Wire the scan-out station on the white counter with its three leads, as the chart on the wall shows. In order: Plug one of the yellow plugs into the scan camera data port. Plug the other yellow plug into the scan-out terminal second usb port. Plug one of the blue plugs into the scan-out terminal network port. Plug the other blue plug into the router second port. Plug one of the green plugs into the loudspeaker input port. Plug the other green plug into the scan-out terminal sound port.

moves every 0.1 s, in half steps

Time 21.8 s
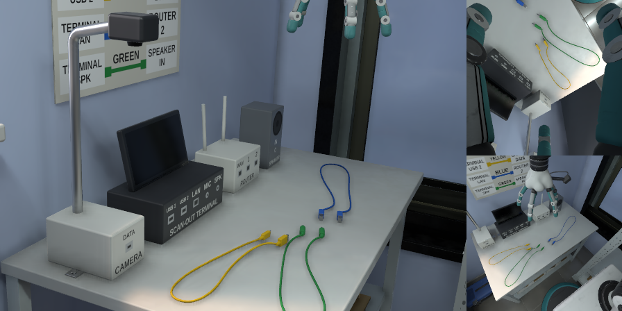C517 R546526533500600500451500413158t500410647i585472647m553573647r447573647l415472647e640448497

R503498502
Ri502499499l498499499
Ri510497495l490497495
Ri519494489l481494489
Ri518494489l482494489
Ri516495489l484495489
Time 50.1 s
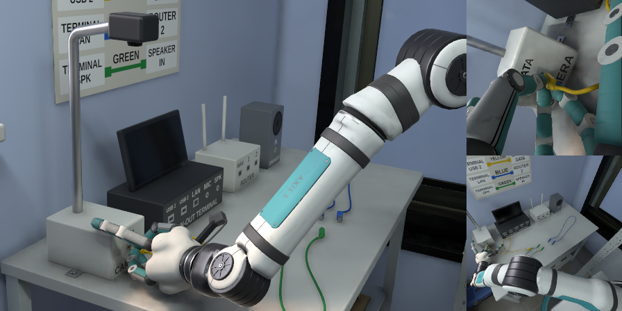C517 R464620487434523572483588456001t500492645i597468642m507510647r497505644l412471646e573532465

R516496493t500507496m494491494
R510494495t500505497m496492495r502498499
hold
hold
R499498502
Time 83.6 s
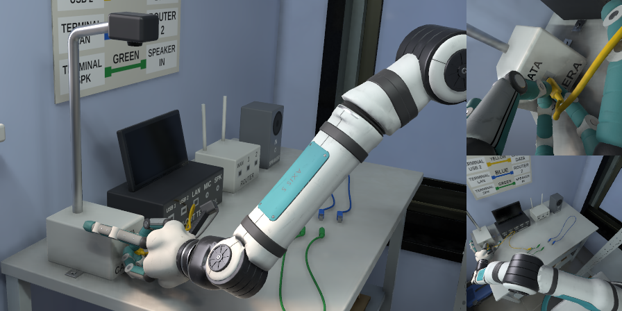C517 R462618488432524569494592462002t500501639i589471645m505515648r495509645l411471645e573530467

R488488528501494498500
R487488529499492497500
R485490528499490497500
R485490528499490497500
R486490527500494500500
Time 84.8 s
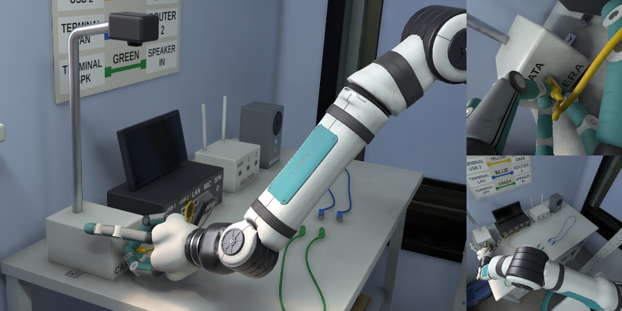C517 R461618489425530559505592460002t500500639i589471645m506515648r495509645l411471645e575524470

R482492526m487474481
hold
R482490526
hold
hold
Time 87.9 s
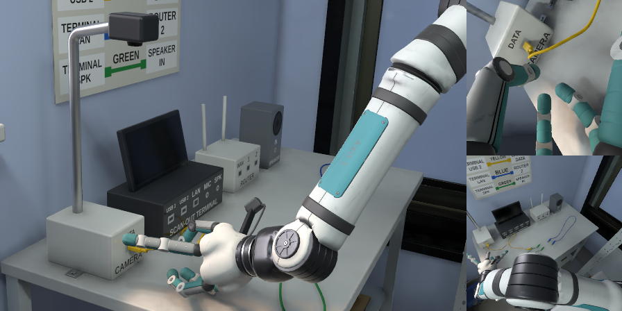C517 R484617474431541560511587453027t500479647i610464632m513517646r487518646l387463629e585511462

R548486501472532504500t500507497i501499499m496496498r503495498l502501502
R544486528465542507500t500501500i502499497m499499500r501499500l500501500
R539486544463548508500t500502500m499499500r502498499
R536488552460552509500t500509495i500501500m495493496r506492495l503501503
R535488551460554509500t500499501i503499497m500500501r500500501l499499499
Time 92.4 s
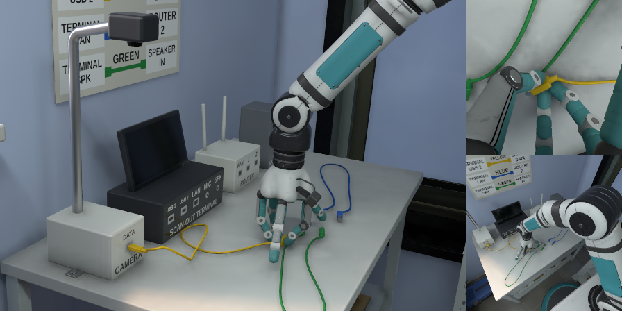C517 R529627523500600500414500550009t500488647i613463629m508511647r492510647l387464629e598492506

Rt500502499m499498499r501499500
Rt500506497i498500502m497495497r503497497l501500501
Rt500510496i495502505m495493497r504495496l505502504
Rt500511494i494502505m494492495r505493495l506502505
Ri494502505l506502505
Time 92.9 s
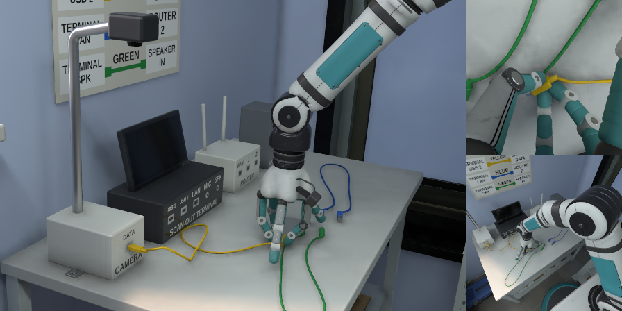C517 R529627523500600500414500550007t500489647i609465632m507510647r493510647l391465633e598492506

Ri494502505l506502505
Rt500509495i494502505l506502505
Ri494502505l506502504
Ri494502504l506502504
Rl507502504
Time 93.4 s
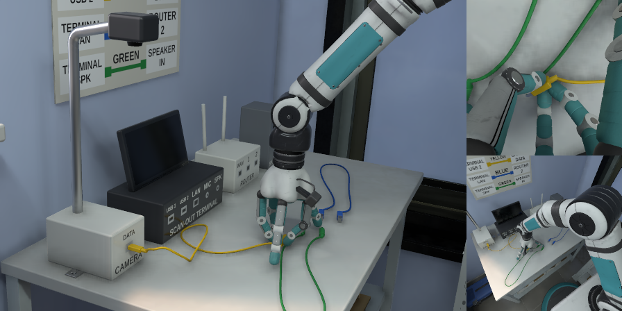C517 R529627523500600500414500550007t500489647i601467639m507510647r493510647l400468639e598492506

Rl507502504
R502494501i496501502l507502504
R502488501i495501503r504494496l506502503
R503476502
R502462504i496501502m495493496l503501501
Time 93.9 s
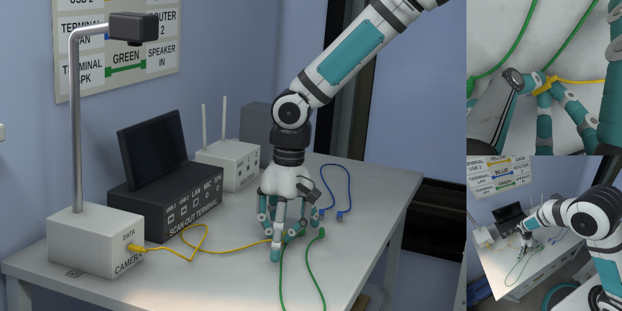C517 R529625523500600500414500550007t500489647i594469643m507510647r493510646l409471644e599491505

R497450512497500501500t500508495i498501501
R493446524496500500500
R484450546492500502500i498501501
R476458567486500503500
R469468586484498504500
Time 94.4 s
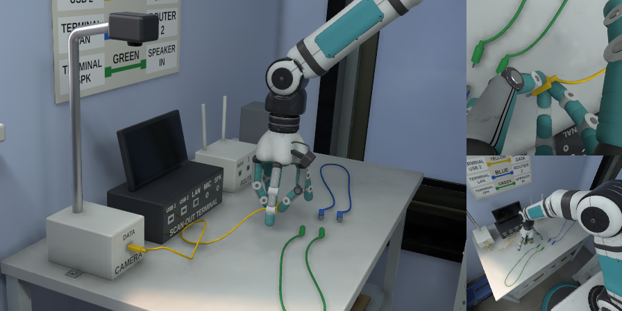C517 R525612533499600493414502550007t500489646i591470645m507510647r493509646l411471645e603489509

R464476595483496509500
R461480600483494513500
R463478601481490516500
R464478602483488520500
R464480599484488523500
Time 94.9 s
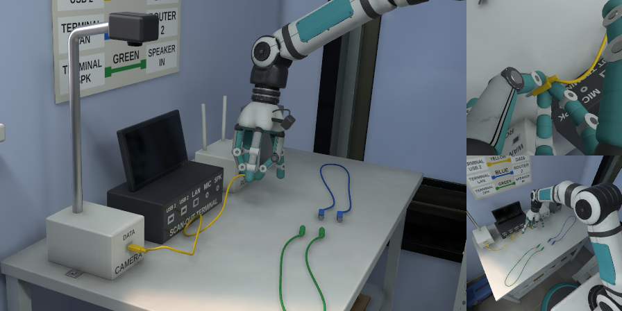C517 R513606560488596476410499543007t500489646i591470645m507510647r493509646l411471645e598499526

R464486591488488523500
R468494581492488521500
R472504562494492517500
R475514546497494512500
R480520530
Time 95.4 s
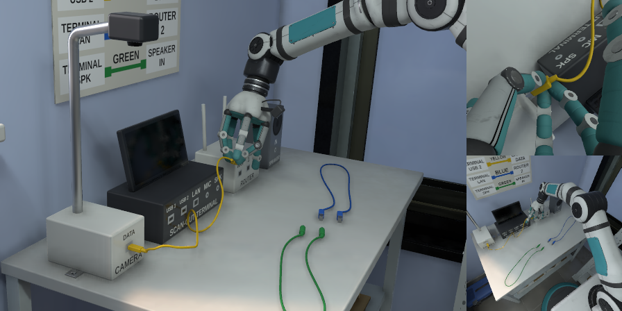C517 R504606580475591466407487535007t500489646i591471645m507510647r493509646l411471645e594514540

R484524516501500503500
R489518510
R494510506
hold
R502500501
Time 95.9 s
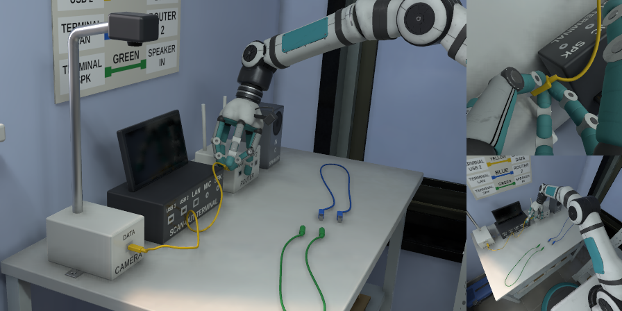C517 R501610583474591467407486535007t500489646i591471645m507510647r493509646l411471645e592520542

hold
hold
R504498505
R507494509
R508490507505502499500
R505486503512502496500
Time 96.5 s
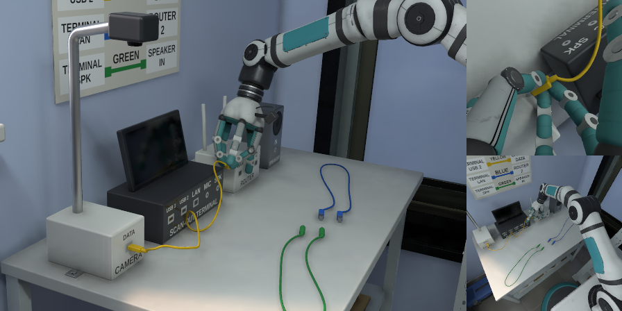C517 R501610584474591468407486535007t500489646i591471645m507510647r493510646l411471645e592520542

R503484502521502492500
R503484502528504489500
R503484502532506489500
R505486503533506487500
R505486503533504487500
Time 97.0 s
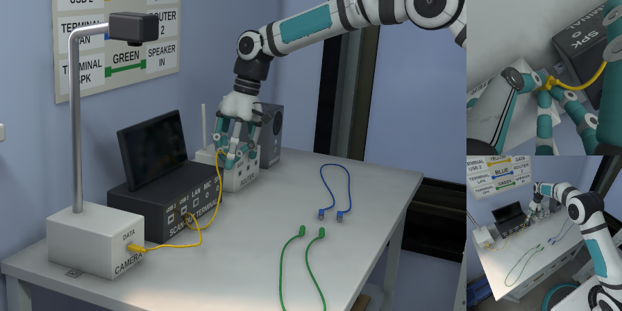C517 R502606585483598493407486535007t500489646i590471645m506510647r493510646l411471645e592511534

R505488503533504487500
R506488506527504490500
R505488508520502493500
R502492504512502496500t500506497i499500500m496493496r503496497
R500496496t500504498i500500499r501500500l499500500
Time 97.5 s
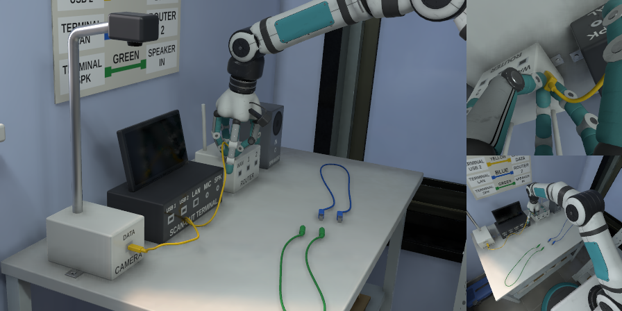C517 R503604587491598516407486535004t500491646i590471645m507510647r494506644l411471645e591508528

Ri502500499r501502501l497499499
hold
Rt500505498i503499499m496495497r502499499l498499499
hold
R503498499t500506497m496494496r503498498l498499499
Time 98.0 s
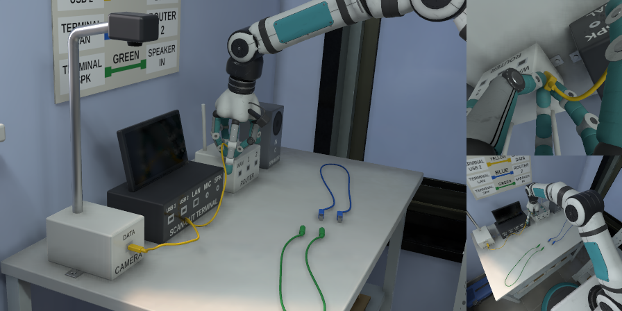C517 R503604587491598516407486535005t500491646i593470643m507510648r494507645l408470644e591508528

R502494497t500510494m494491493r505495496l499500499
R505490491t500511494i498501501m493490493r505494496l501500500
R512486484l503501501
R522484476t500510494i497501501
R537486462l502501501
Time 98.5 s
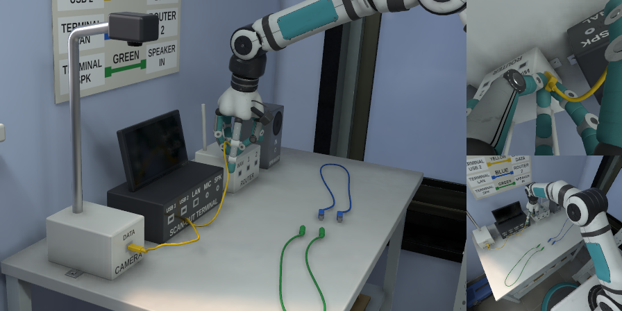C517 R505602583491598516407486535003t500492646i591471644m507510647r495506645l409470644e593504526

R548490452501498498500i498500501
R549494445504492493500
R543500444511484490500t500510494m493489493l501500501
R523506446519472484500
R505508449525464478500
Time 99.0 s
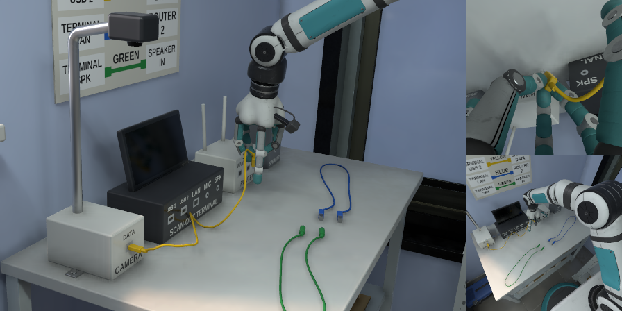C517 R515601569496597524403491521003t500492646i589471645m507510647r495506645l410471645e600493516

R493512454530458474500t500511493m492488492r506493495
R487512455534456471500t500510494m493489493r505495496
R485512456535454469500r505494496
R487512455536454471500t500512493m491488492r506493495
R489512456537454473500t500513491m491487490r507492493
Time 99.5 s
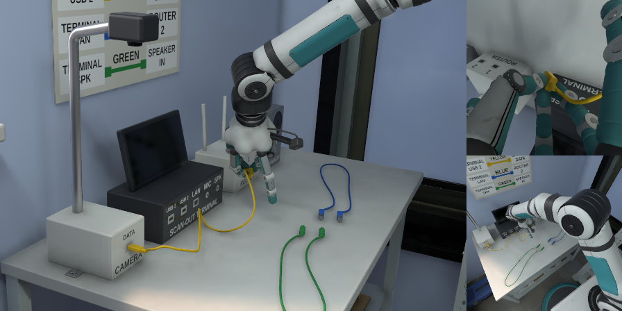C517 R512605557505584553404518480003t500492646i589471645m507510647r495506645l411471645e593496505

R486512457537454473500t500514491m490486490r507491493
R486512457537454473500
R488514458538454476500
R488514458537452478500
R489514456538452476500
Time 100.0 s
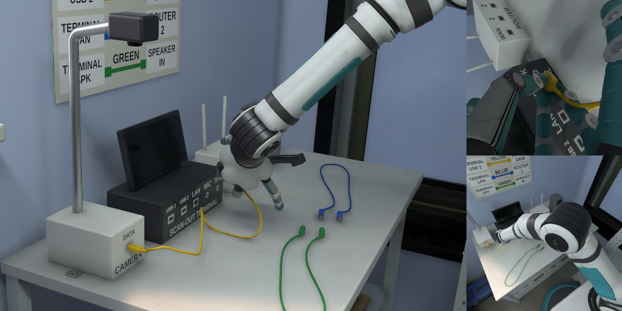C517 R507608546492560579428552454003t500492646i589471645m507510647r495506645l411471645e587501494

R489512456538452479500t500512492m491487491r506493494
R491514457537452480500t500514491m490486490r507492493
R491514457537450480500
R489514456537450480500
R487514455535448484500
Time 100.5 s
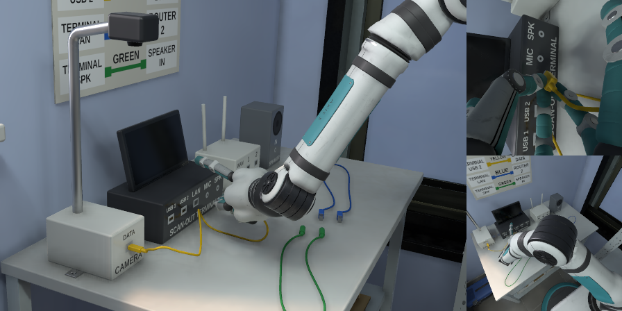C517 R503611534462534586465581452003t500492645i589471645m507510647r495506645l411471645e583505485

R485516458533448485500
R481518465528456489500
R477520477520464493500
R473520491512476496500
R473518502507486497500
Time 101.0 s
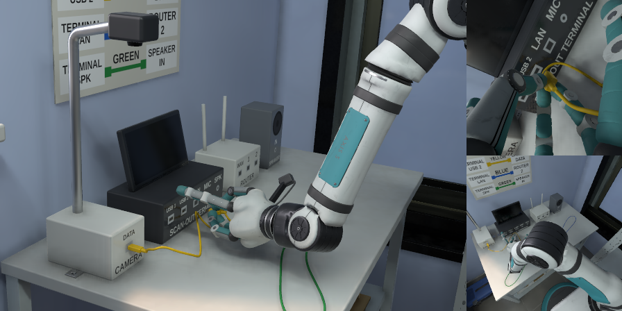C517 R495617525435521573490593464003t500492645i589471645m507510647r495506645l411471645e579511484

R479514508503494499500t500509494i499501500m493489493r504495496l501500500
R488508509
R495502504
Ri501500500
Rl499500500
hold
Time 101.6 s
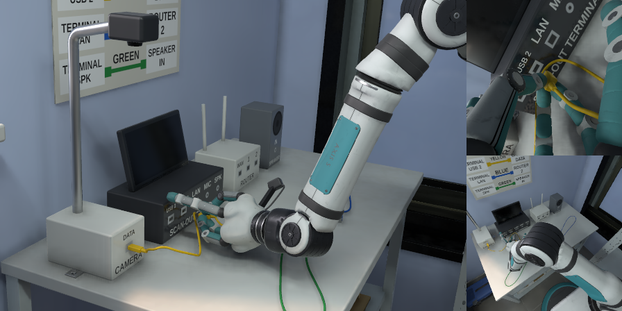C517 R491619526433521571491593465003t500492645i589471645m507510647r495506645l411471645e577514485

hold
R506496501
R512494500
R513488501
R512480500
R503474502
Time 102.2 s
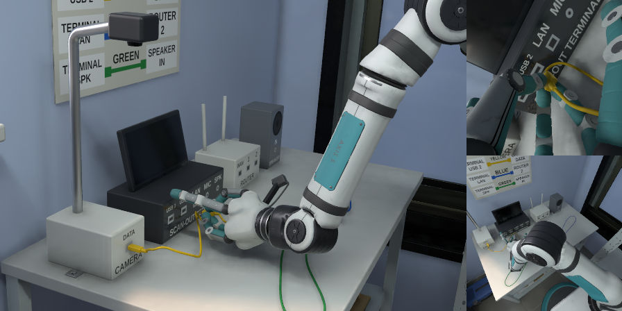C517 R493618526433521571491593465003t500492645i589471645m507510647r495506645l411471645e579512485

R492474505499498502500
R482482510496494502500
R476494513496492502500
R477504512497494501500
R483510509497496501500
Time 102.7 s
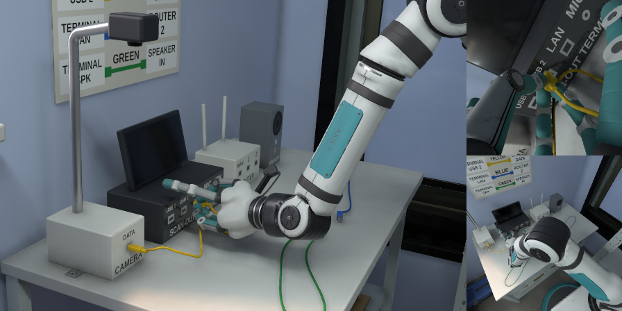C517 R489614528430521568492592463003t500492645i589471645m507510647r495506645l411471645e579510488

R492516505
R498520503
R499516502
R502510501500498500500
hold
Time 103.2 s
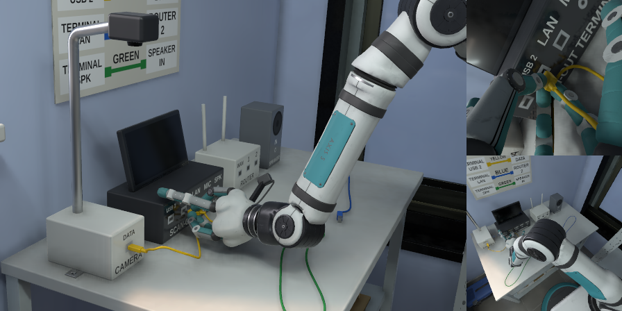C517 R486619529429522567492592462003t500492645i589471645m507510647r495506645l411471645e577514489

hold
R502498501
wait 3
R502496501
R501496503
R498496503
hold
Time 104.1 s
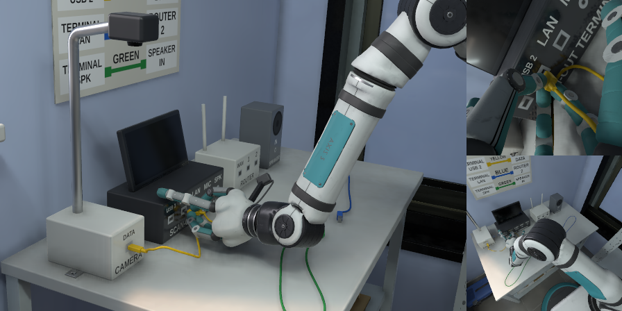C517 R486619529428522566492592462003t500492645i589471645m507510647r495506645l411471645e577514489

R499498502
hold
R501500503t500510494r505494496
R498500503m493490493r504495496
R498500503
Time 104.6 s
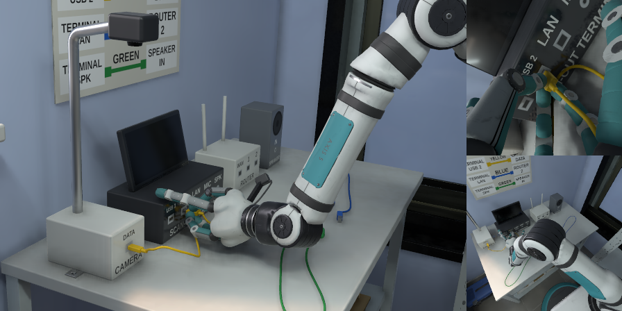C517 R485619530428522566492592462003t500492645i589471645m507510647r495506644l411471645e577515489

R498500503t500511493m492488492r505494495
R497500505t500513492m491487491r506493494
Rt500514491m490486490r507492494
hold
hold
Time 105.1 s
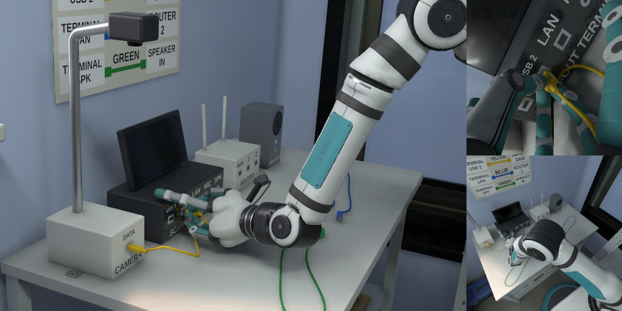C517 R485619530428522566492592462002t500493645i589471645m507511647r495506644l411471645e576515489

hold
R496496507t500520486i501500499m487481485r510487489l499500499
R492496509t500523483m485478482r512485486
R490496513i500499500r512484486
R489496514l501500500
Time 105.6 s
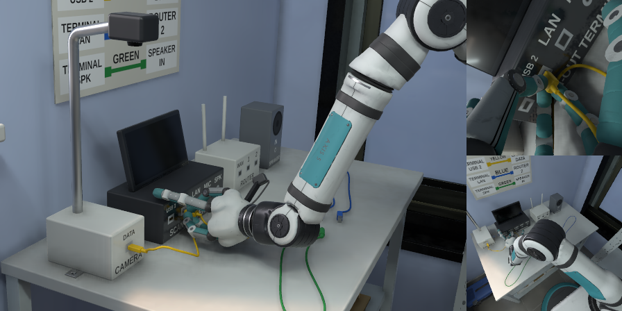C517 R484619530428522566493592461002t500494644i590471645m507511647r495506644l410471644e576515490

R488496516i499500500
R485496517
R483494520
R483494520
hold
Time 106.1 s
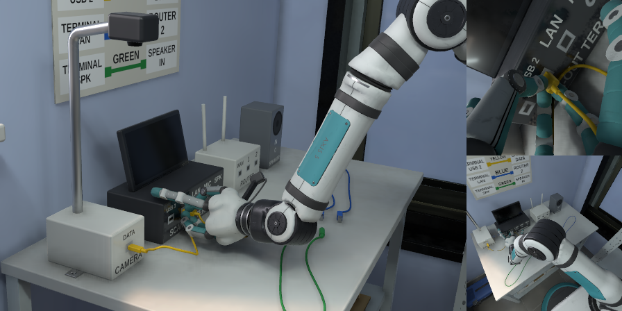C517 R483619531428523566493592461002t500495644i589471645m507511647r495507645l412471645e576516490

hold
hold
R496496507
R505498499t500521484l499500500
R505498499t500512490i507498497m490484488r507490491l493498497
Rt500496498i515495491m499497495r499503498l485495491
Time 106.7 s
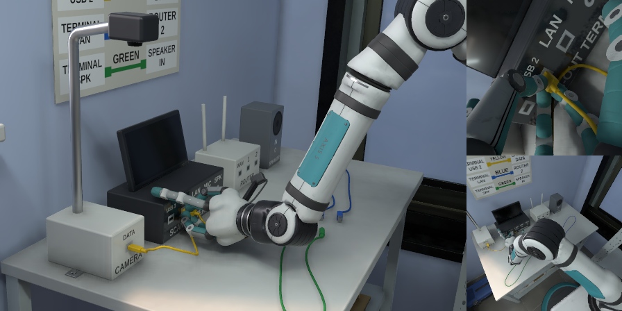C517 R483619531428522566493592461002t500493644i592470643m507511647r495506644l408470643e576515490

Rt500485502i519494488m506507499r492512502l482494489
Rt500483503i516495489m507508500r491514503l485495489
Rt500485504i511496491m508509501r492512504l489497491
Rt500494501i506498495m504505501r496505501
Rt500499500m503504501r499501500l498499498
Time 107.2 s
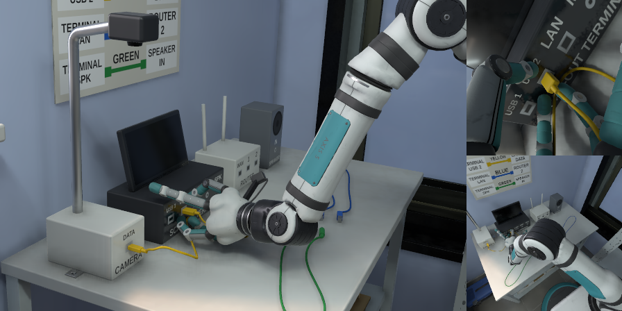C517 R483619531428522566492592462031t500475647i612463630m513517646r486520647l392465633e576515490

Rt500501500m502504501l498499498
R506502506496500488500m502505501
R508502510490500478500m502505501
R508500507490500485500
hold
